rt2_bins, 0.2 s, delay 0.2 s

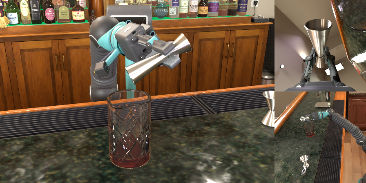R 791 34 1199, 93 36 -4, -21 46 -86, 20. Camera 1329 -164 1347, -90 23 -36, 25 97 0

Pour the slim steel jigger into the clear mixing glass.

0 128 133 122 108 128 128 255
